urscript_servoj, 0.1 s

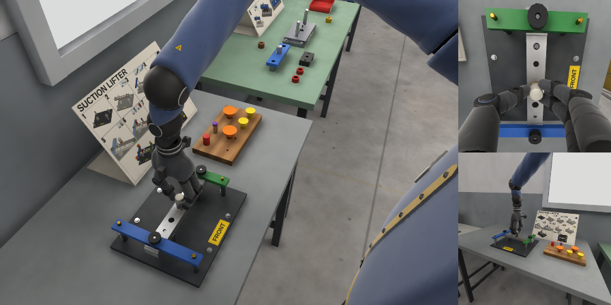R joints 112 6 -124 109 -53 12 -1, 643 89 106, -2 0 -100, -98 -19 2, 12, tips 0 -18 175, 15 15 177, -15 18 178. Torso joints 755. Base. Camera 180 466 856, 43 -56 -71, -79 -61 0
servoj([1.9633, 0.1106, -2.1669, 1.9080, -0.9309, 0.2148, -0.0195])
rq_move(234)
set_thumb([0.000, -0.018, 0.175])
set_index([0.015, 0.015, 0.177])
set_middle([-0.015, 0.018, 0.178])
set_torso([0.755])
set_base([0.000, 0.000, 0.0000])

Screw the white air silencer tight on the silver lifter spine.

servoj([1.9302, 0.1376, -2.1234, 1.9095, -0.9775, 0.1919, 0.3560])
rq_move(255)
set_thumb([0.000, 0.004, 0.165])
set_index([0.015, 0.000, 0.171])
set_middle([-0.015, -0.001, 0.170])
set_base([0.000, 0.000, 0.0002])
